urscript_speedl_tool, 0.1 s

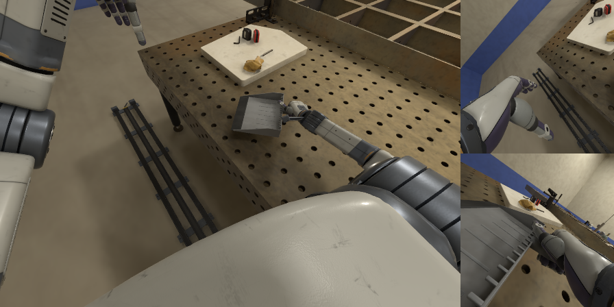R 271 621 623, -13 91 38, 1 -38 92, 0, tips 65 96 78, 20 29 72, 5 30 69, -9 28 64, -21 30 61. L -217 184 463, 0 100 0, 47 0 -89, 96, tips 15 12 123, 21 -106 124, 4 -106 125, -13 -107 122, -28 -104 102. Base. Camera 687, 0 84 55, 100 0 0

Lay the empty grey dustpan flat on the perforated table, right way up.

speedl(in_tool([0.031, -0.061, 0.144, 0.00, 0.00, 0.00]), a=5) # right
rq_move(255) # right
set_thumb([0.000, 0.000, 0.000]) # right
set_index([0.000, 0.000, 0.000]) # right
set_middle([0.000, 0.000, 0.000]) # right
set_ring([0.000, 0.000, 0.000]) # right
set_little([0.000, 0.000, 0.000]) # right
speedl(in_tool([0.000, 0.000, 0.000, 0.00, 0.00, 0.00]), a=5) # left
rq_move(0) # left
set_thumb([0.000, 0.000, 0.000]) # left
set_index([0.000, 0.000, 0.000]) # left
set_middle([0.000, 0.000, 0.000]) # left
set_ring([0.000, 0.000, 0.000]) # left
set_little([0.000, 0.000, 0.000]) # left
set_base([0.003, 0.000, 0.01])
